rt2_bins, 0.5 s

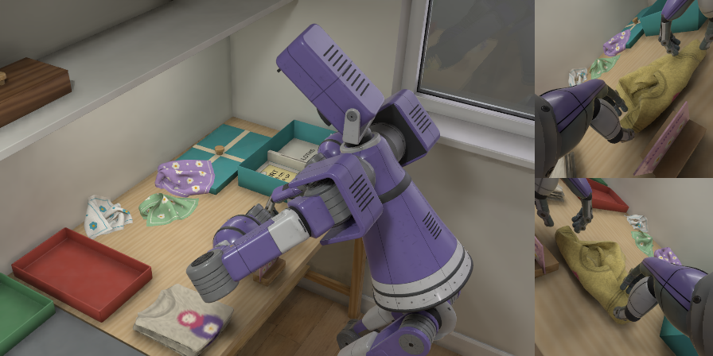R 358 -95 55, 0 0 -100, 94 34 0, 36, tips 15 22 124, 21 72 125, 4 72 125, -12 73 121. L 367 112 56, 0 0 -100, -93 38 0, 36, tips 15 -21 125, 21 -73 125, 4 -72 126, -13 -73 121. Base. Camera -459 1295 1281, 44 -70 -55, -85 -53 0

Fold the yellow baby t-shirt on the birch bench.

0 134 125 154 128 128 128 160 128 128 128 128 128 128 128 128 128 128 128 128 136 133 162 128 128 128 158 128 128 128 128 128 128 128 128 128 128 128 128 128 128 128
